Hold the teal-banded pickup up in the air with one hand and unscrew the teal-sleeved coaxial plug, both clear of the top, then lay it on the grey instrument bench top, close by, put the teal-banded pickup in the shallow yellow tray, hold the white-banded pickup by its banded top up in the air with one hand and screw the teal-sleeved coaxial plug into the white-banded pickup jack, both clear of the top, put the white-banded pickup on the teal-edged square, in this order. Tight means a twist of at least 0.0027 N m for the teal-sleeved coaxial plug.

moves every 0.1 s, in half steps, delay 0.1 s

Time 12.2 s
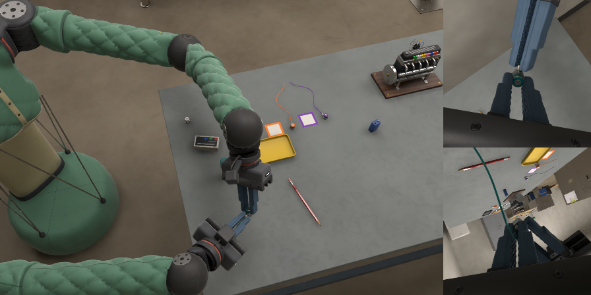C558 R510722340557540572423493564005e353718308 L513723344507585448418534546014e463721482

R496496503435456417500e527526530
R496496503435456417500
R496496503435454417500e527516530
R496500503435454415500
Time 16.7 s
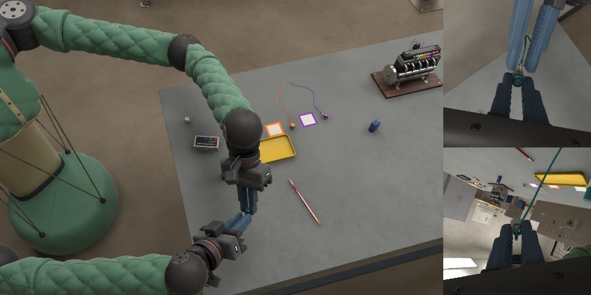C558 R510722340557540572420546538014e356731314 L512723344507585448418534546014e463721481

R496494499565546583500
R496496499565544581500
R496494499563544582492e512480512
R496496501548534562500
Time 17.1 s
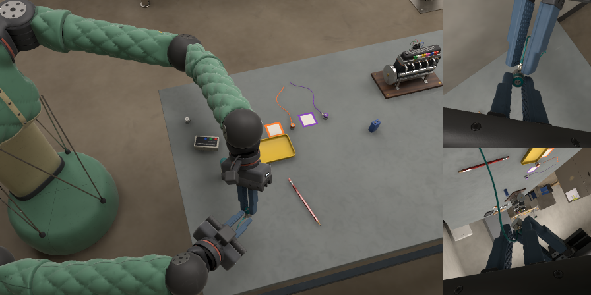C558 R510722340557539572439461569014e355727312 L512723344507585448418534546014e463721481

R496494501522516529500
hold
hold
R496496501483488478500
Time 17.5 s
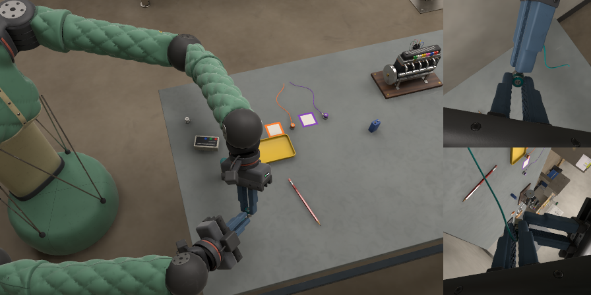C558 R510722340557539572457439567006e354726311 L512723344507585448418534546014e463721482

R496496501458472446500
R496496501440460422500e524514525
R496496499435454417500
R496496499437454418500
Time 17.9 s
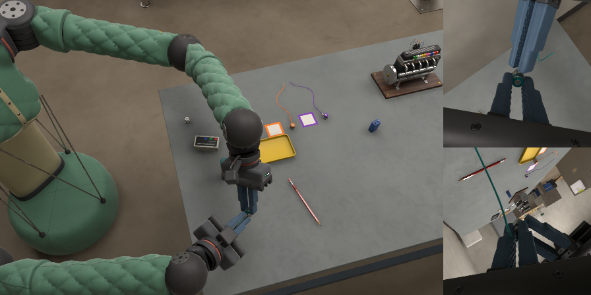C558 R510722340557540572427486566006e355728313 L512723344507585448418534546014e463721481

R496496501435454417500e522510529
R496496501435456417500
R494494501435456417500
R494496501437454416500e533536548
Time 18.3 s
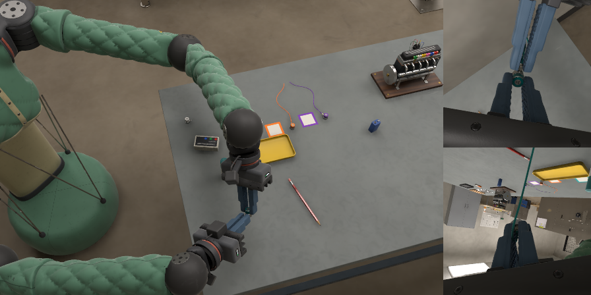C558 R510722340557540572421551535006e356731314 L512722344506585448418534546014e463721482

R496496501437454418500
R498498500437456418500
R496496499435456419500
R494496499436456421500
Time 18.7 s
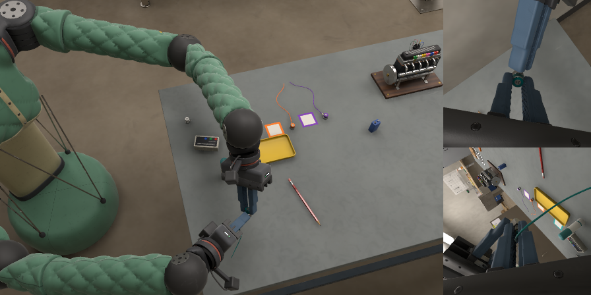C558 R510722340557539572464591479006e358737319 L512723344506585448418534546014e463721481

R494494501438456420500
R496496501438456420500
R496498501438456420500
R496496499438458420500e517494518
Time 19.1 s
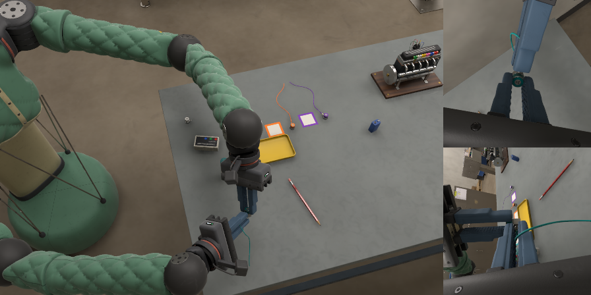C558 R510722340557540572529573438006e359739321 L512723344506585448418534546014e463721481

R496496499438458420500
R494494499438458422500
R494496501448464435510
R496496501470478462508
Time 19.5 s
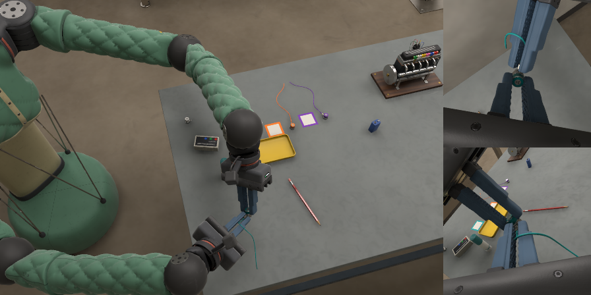C558 R510722340557540572578502437006e360741322 L512723343506585448418534546014e463721481

hold
R496494499500500498500
R496494499510508511500
R496496499532522542500e509480507
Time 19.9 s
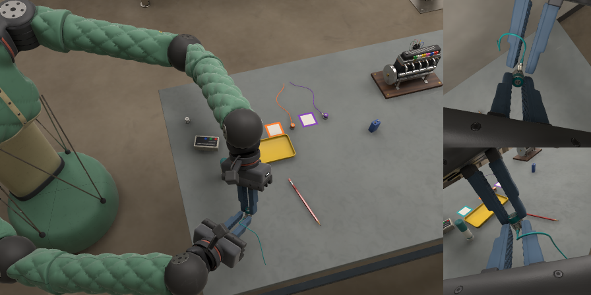C558 R510722340557540572581489442014e360741322 L512723344507585448418534546014e463721481

R496496501552536567500
R496494499560542578500
R496496501562542578500
R496496501562544578500
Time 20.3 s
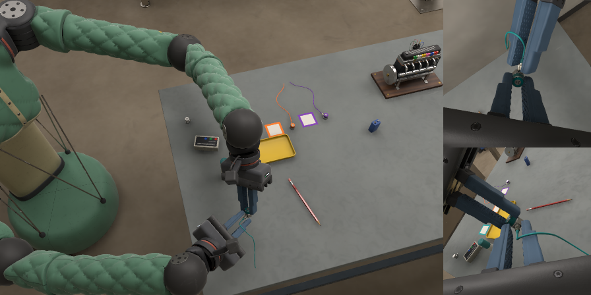C558 R510722340557540572554548431014e359740321 L512723343507585448418534546014e463721481

R496496501562544580500e511484508
R496494499562544580500
R496496499562542580500
R496498499562542580500
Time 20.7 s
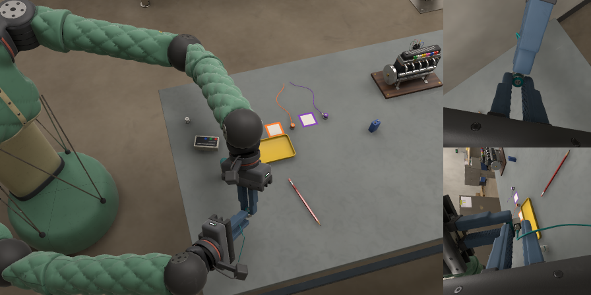C558 R510722340557540572500587451014e359739320 L512723344507585448418534546014e463721481

R496496501565544581500e513482508
R496496501565546581500
R496496499565546581500
R496494499565544581500
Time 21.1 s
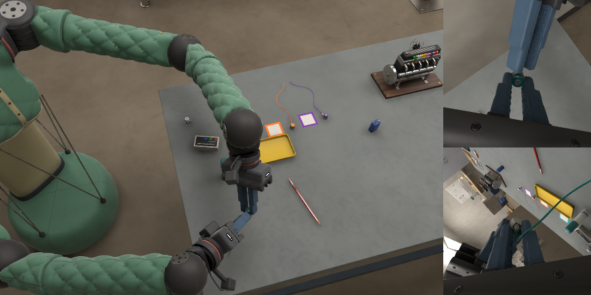C558 R510722340557540572440580503014e358737319 L512723344507585448418534546014e463721481

R496496501567546583500e513482508
R496496501565546583500
R496494499565544583500
R496496499565544583500
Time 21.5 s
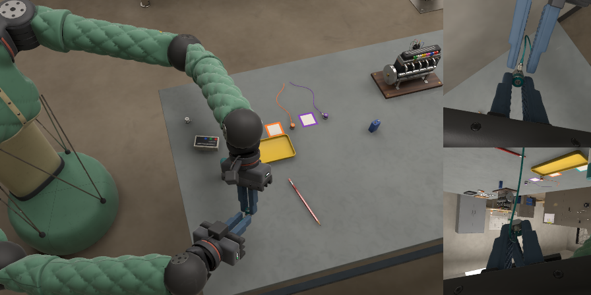C558 R510722340557540572418520554014e357736317 L512723344507585448418534546014e463721481

R496496501565546583500e510474502
R496496501560542576493e502448486
R495494497537526547500
R495492497515510516500e511478508
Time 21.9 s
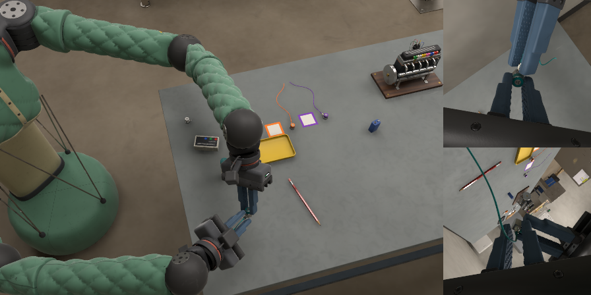C558 R510722340557540572454443568006e355728313 L512723343507585448418534546014e463721481

hold
R496496499495498495500
R496496499473482466500
R496496499448464435500
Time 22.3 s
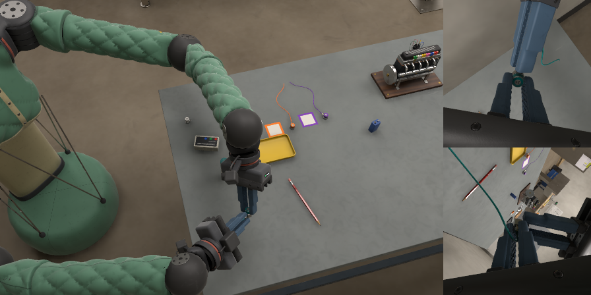C558 R510722340557539572456440567006e355728312 L512722343507585448418534546014e463721481

R496496499438458420500
R496494499435454415500e520510527
R494494499435454417500
R494494501435456417500e530526538
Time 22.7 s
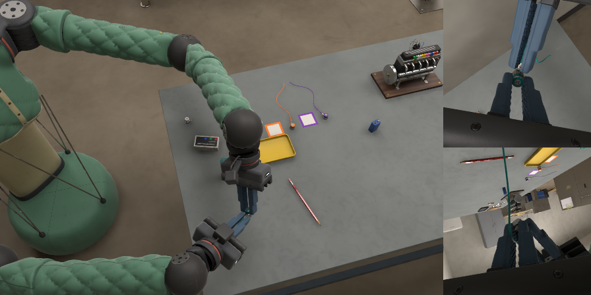C558 R510722340557540572421503561006e356731314 L512723343506585448418534546014e463721481

R496496501435454417500e532540554
R496498501437454416500
R496496499437454418500
R494494499437456418500
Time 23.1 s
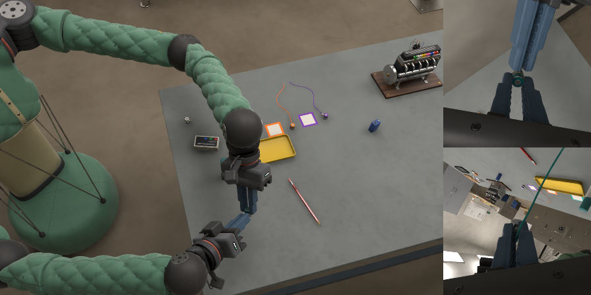C558 R510722340557540572431570516006e359738319 L512723344506585448418534546014e463721481

R494494499437456418500
R494496499438456420500e517494520
R496496499438458420500
R496496499438458420500
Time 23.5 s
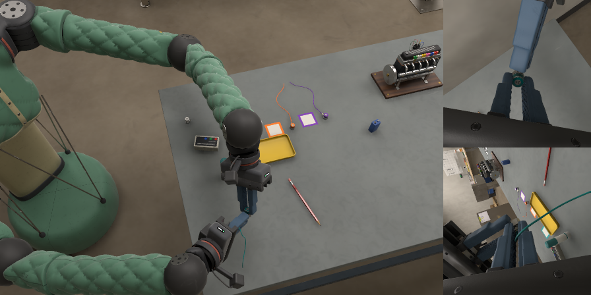C558 R510722340557539572485591462006e359740321 L512723343506585448418534546014e463721481

R496496499438456420500e515490518
R496494499438456420500
R494494499438456420500
R494496499438458420500
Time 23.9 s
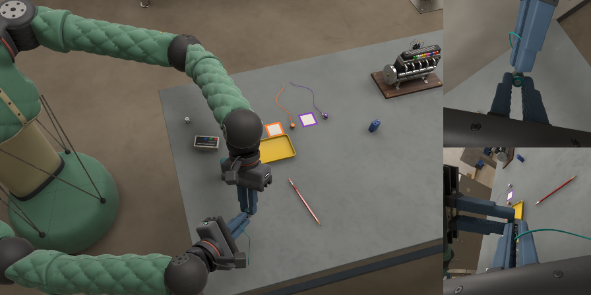C558 R510722340557539572548556432006e360740322 L512723343506585448418534546014e463721481

R496496499438460422500e514492514
R496496499453468440500
R494496499480486473500
R494496499495496493500
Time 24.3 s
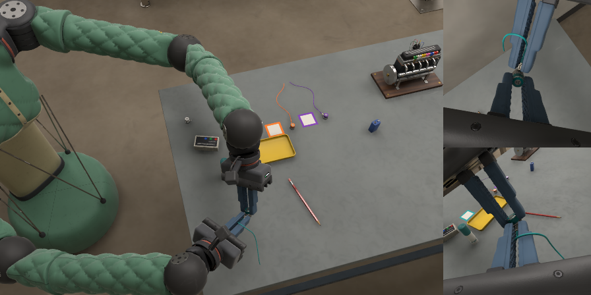C558 R510722340557540572580493441006e360741322 L512723343506585448418534546014e463721481

hold
hold
R496496499
hold
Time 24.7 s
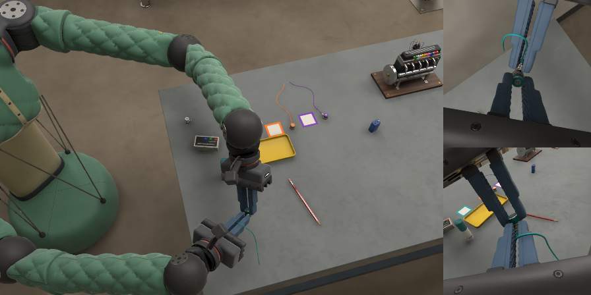C558 R510722340557539572581488443006e360741322 L512723343506585448418534546014e463721481

R496496499500502502510
R496496499500502500508
R494496499500500500500
hold
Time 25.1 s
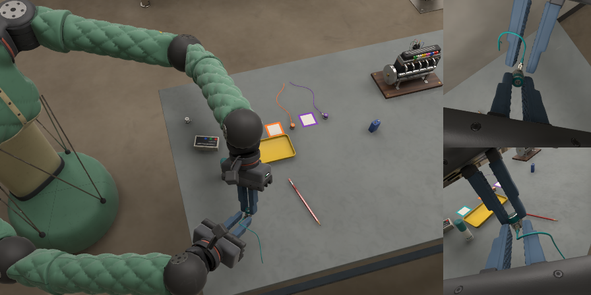C558 R510722340557540572581488442016e360741322 L512723344507585448418534546014e463721481

R496494501508506511500
R498496500532522538500
R498496500552536565500e514482510
R496496499560542578500
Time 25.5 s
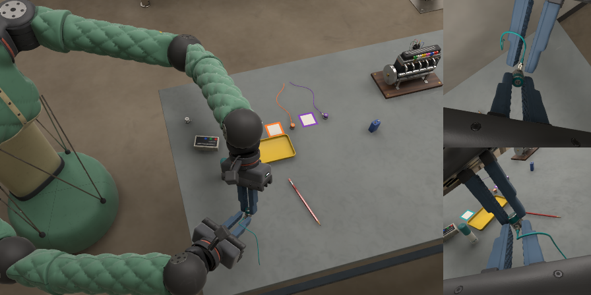C558 R510722340557539572574512434014e360741322 L512723344507585448418534546014e463721481

R496494499562542580500
R496496501564542579500
R496496501562542578500e514484510
R496494501562544580500
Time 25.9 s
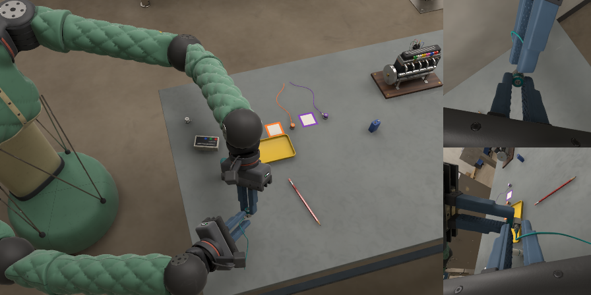C558 R510722340557539572527574439014e359740321 L512723344507585448418534546014e463721481

R496494501562544580500
R496496501562544580500
R498498498562544580500e514482510
R498496498562542578500
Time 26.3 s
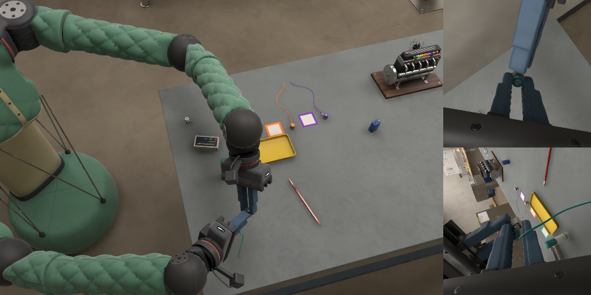C558 R510722340557540572469592474014e359739320 L512723344507585448418534546014e463721481

R496496499562542580500
R494498501565544583500e511484508
R496496501565546583500
R496494499565546581500
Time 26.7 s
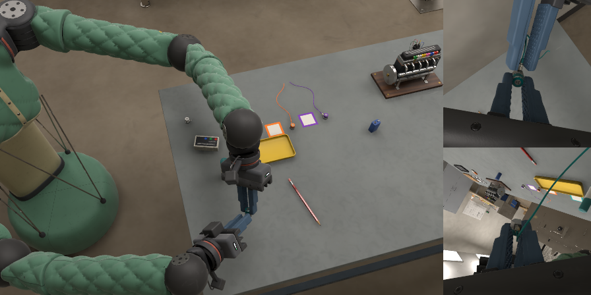C558 R510722340556540572423557529014e359737319 L512723344507585448418534546014e463721481

R496494501565546581500
R496496501565546583500e516482510
R496494501565544583500e511474506
R496494501565544581493e502452490
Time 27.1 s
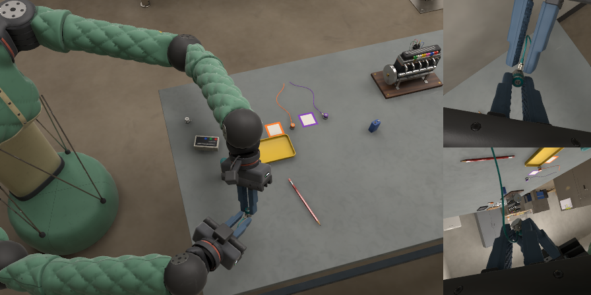C558 R510722340557540572426485566014e358736318 L512723344507585448418534546014e463721481

R496496499545530556500e502450490
R495494495518514524500
hold
hold
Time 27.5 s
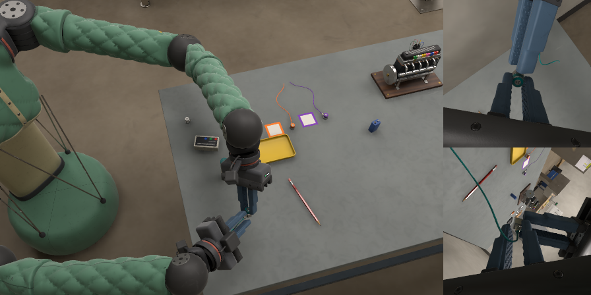C558 R510722340557540572457439567014e355729313 L512723344507585448418534546014e463721481

hold
hold
hold
R496496499500500498500
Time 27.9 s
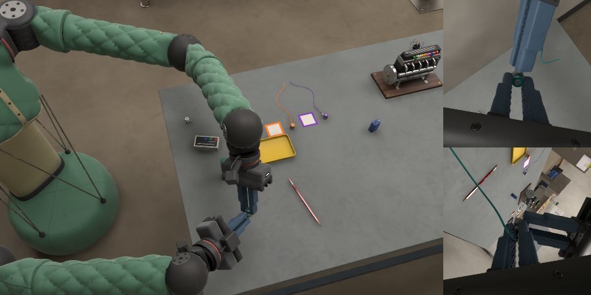C558 R510722340557540572457440567006e355729313 L512723344507585448418534546014e463721481

R496496499480486473497
R496496499453468440500
R496496501438456420500
R496496501435454417507
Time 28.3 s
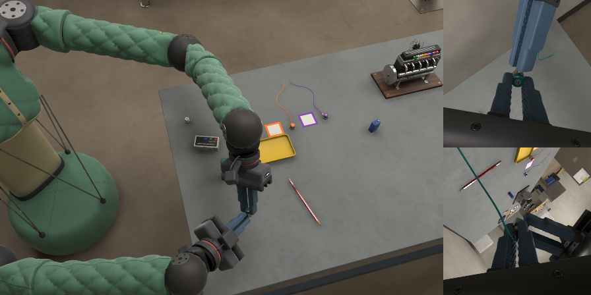C558 R510722340557540572439462569005e356730314 L512723343507585448418534546014e463721481

R496496501435454415500e533534548
R496496499435456417500
R496498501437456418500
R496496499438456420500
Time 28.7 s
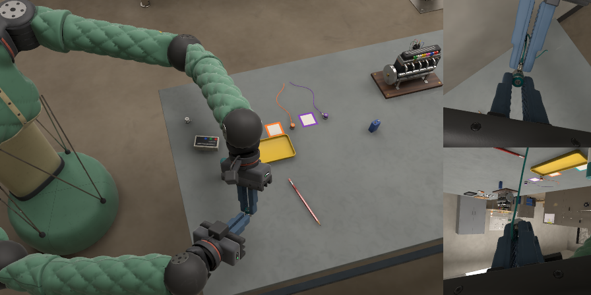C558 R510722340557540572418537544006e358737318 L512723344507585448418534546014e463721481

R496496499440458422500
R496496499438456420500
R496496499438456420500
R496496499438456420500
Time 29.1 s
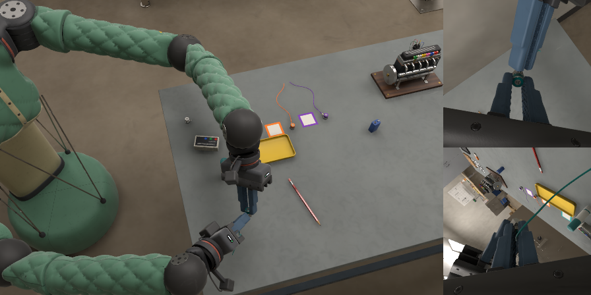C558 R510722340557540572457589485006e360739321 L512723343507585448418534546014e463721481

R496496501438458420500e519492517
R496494501438458420500
R496494499438456420500
R496496499438456420500e515490518
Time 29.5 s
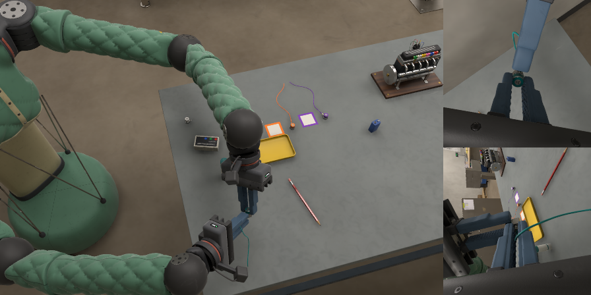C558 R510722340557540572520578441006e360740322 L512723343507585448418534546014e463721481

R496496499438458420500
R496496499438458420500
R496496499438458420500
R496496499447462431510
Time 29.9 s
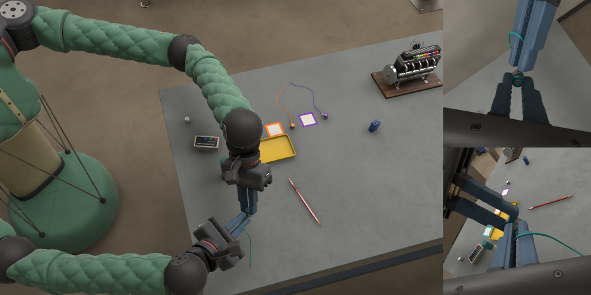C558 R510722340557540572567529431006e360741322 L512723343507585448418534546014e463721481

R496496499470480464508
R496496501490494487500
hold
R496496501510508513500e511484508
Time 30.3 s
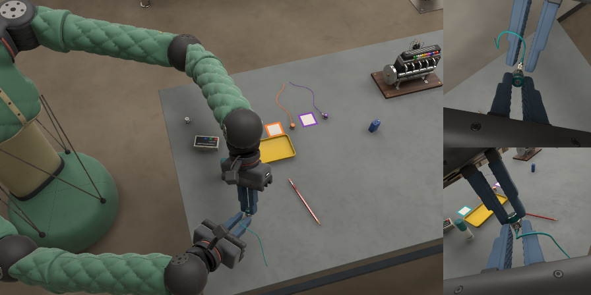C558 R510722340557540572581489442014e361742323 L512723344507585448418534546014e463721481

R496496499532524542500
R496496499552536567500
R496496499562542578500
R498494500562542578500e514482510
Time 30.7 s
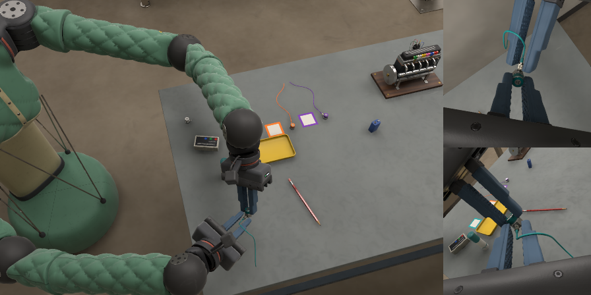C558 R510722340557540572569524432014e360741323 L512723344507585448418534546014e463721481

R496496501562542578500
R496494499562544580500
R496494501560542578500
R496494501560542578500e514480510
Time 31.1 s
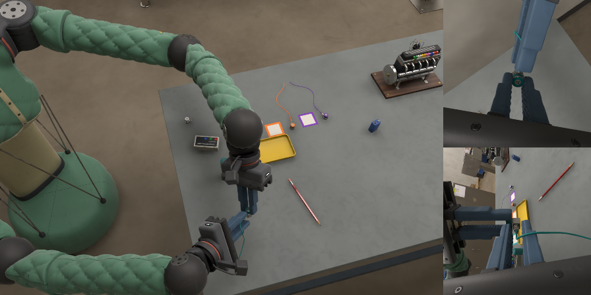C558 R510722339557539572517580443014e360740322 L512723344507585448418534546014e463721481

R496496501562542578500
R496496499562544578500
R496498501562544578500e513484506
R496496501562544580500
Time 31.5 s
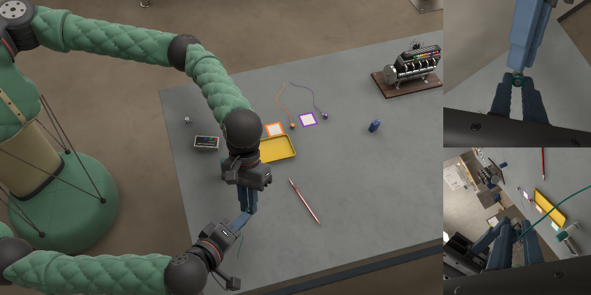C558 R510722340557540572454588488014e359739321 L512723344507585448418534546014e463721481

R496494499562542578500
R496498499563544582500
R496496499565544581500
R496496501565544581500e511482508
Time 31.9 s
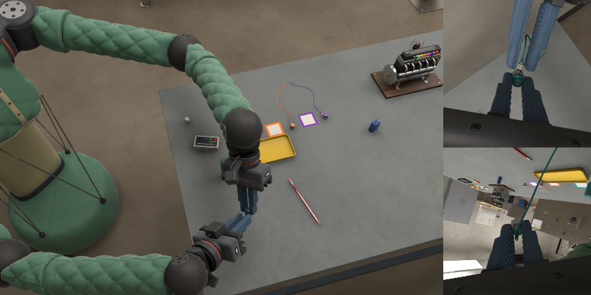C558 R510722340557540572418532547014e359738319 L512723344507585448418534546014e463721481

R496496501565544581500
R496494499563546582500e508470499
R496494501563544582493e498446486
R494494499542530554500e502446486
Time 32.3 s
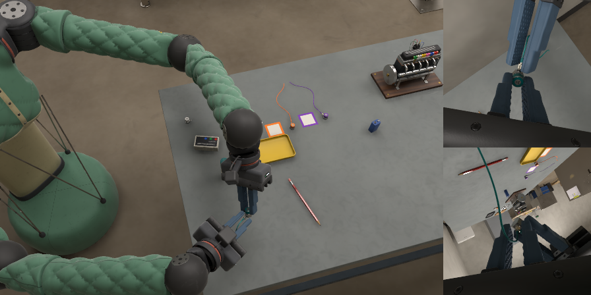C558 R510722340557540572436466569014e357735317 L512723343507585448418534546014e463721481

R495494495517514522500
R495496497
R496494499500500498500
R496494499479484471500
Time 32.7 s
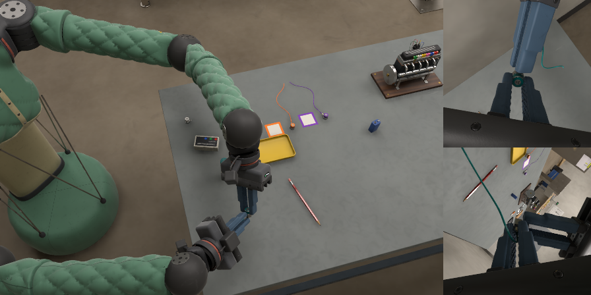C558 R510722340557540572457439567006e355729313 L512722343507585448418534546014e463721481

R495494497452466438500
R495494497438458420500e522506525
R496494499435456417500
R496494499435456417500e528524538
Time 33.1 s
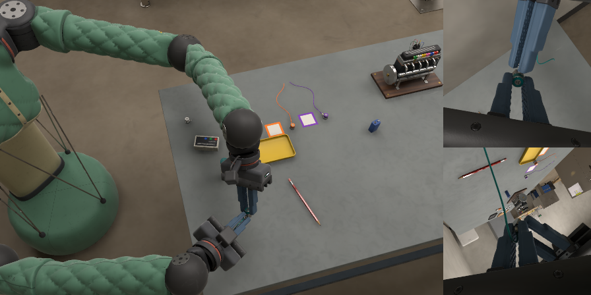C558 R510722340557540572429480567006e356730314 L512722343507585448418534546014e463721481

R496496499437456416500e536540551
R496498499435454415500
R496498499435454417500
R493494497435454417500
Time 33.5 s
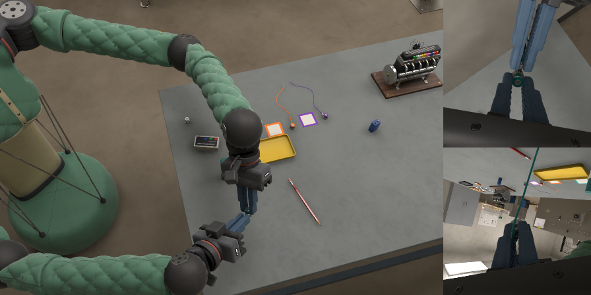C558 R510722340557539572422553533006e358737319 L512723343507585448418534546014e463721481

R494494499438456420500
R496494499438456420500
R496496499438456420500e517492520
R496496499438458420500
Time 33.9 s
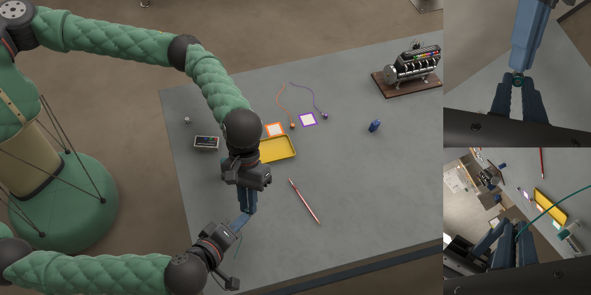C558 R510722340557540572465591477006e360739321 L512722343506585448418534546014e463721481

R496496499438458420500
R494494499440458422500e518490515
R494494499440456422500
R493494497438456420500
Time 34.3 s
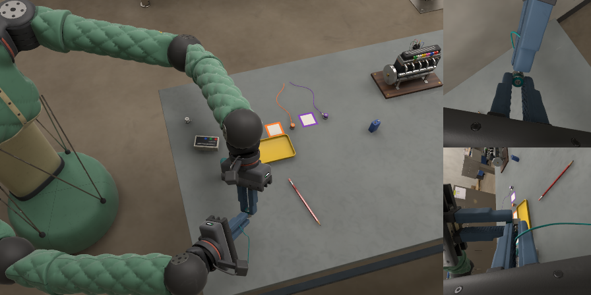C558 R510722340557540572530572437006e360740322 L512723343506585448418534546014e463721481

R496496499437456418500
R496496499438458420500e514490514
R496496499448466435500
R493494497473482466500
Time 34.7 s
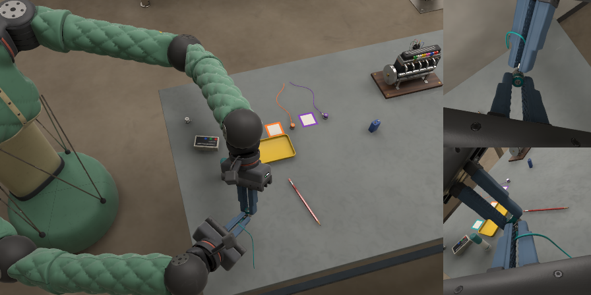C558 R510722340557539572576509436006e360741323 L512723343506585448418534546014e463721481

hold
hold
hold
hold
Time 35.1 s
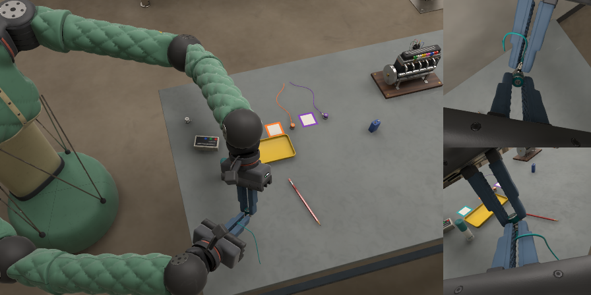C558 R510722340557540572581489442006e360741322 L512723343506585448418534546014e463721481

R495496497500500500508
hold
hold
hold
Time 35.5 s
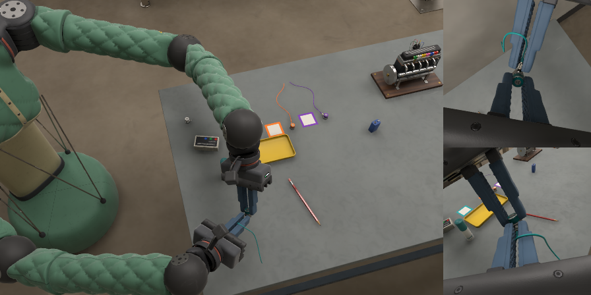C558 R510722339557540572581489443014e360741322 L512723344507585448418534546014e463721481

R496494501502502502500
R496494501520516525500
R496496501545532558500
R496496501560540576500
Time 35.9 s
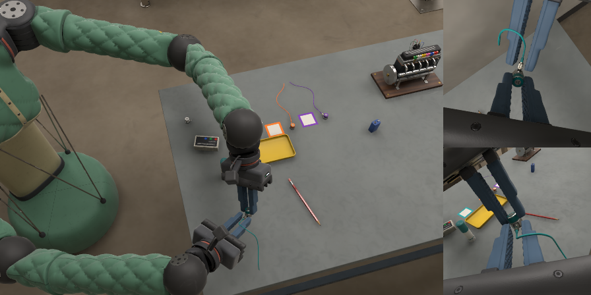C558 R510722339557540572577505436014e360741322 L512723344507585448418534546014e463721481

R496496501562542578500e514484510
R496496501562544578500
R496496499562544580500
R496496501560542578500e516482512
